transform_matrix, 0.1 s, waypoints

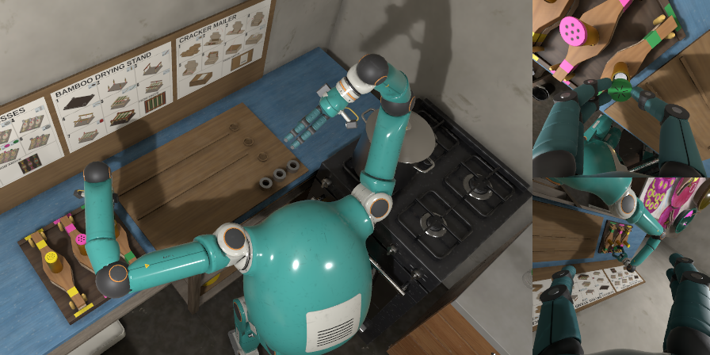R 182 37 636, 0 67 -75, -64 58 51, 126, tips 0 -75 146, 12 74 147, -12 74 147. L 346 524 180, -1 0 -100, 89 -46 -1, 25, tips 0 22 145, 12 -21 147, -12 -21 147. Base. Camera -459 524 1600, 46 -31 -83, -37 -92 13
right matrix: -0.769 -0.639 0.003 0.182 -0.475 0.575 0.666 0.037 -0.427 0.511 -0.746 0.636; gripper: 0.126; thumb: 0.000 -0.075 0.146; index: 0.012 0.074 0.147; middle: -0.012 0.074 0.147
left matrix: 0.462 0.887 -0.007 0.346 0.887 -0.462 -0.001 0.524 -0.004 -0.006 -1.000 0.180; gripper: 0.025; thumb: 0.000 0.022 0.145; index: 0.012 -0.021 0.147; middle: -0.012 -0.021 0.147
base: 0.000 0.000 0.000

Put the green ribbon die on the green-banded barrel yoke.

right matrix: -0.769 -0.639 0.003 0.182 -0.476 0.575 0.666 0.036 -0.427 0.511 -0.746 0.635
left matrix: 0.463 0.886 -0.011 0.346 0.886 -0.463 -0.015 0.524 -0.018 -0.003 -1.000 0.170; gripper: 0.011; thumb: 0.000 0.009 0.141; index: 0.012 -0.011 0.144; middle: -0.012 -0.010 0.144
base: 0.000 0.000 0.001
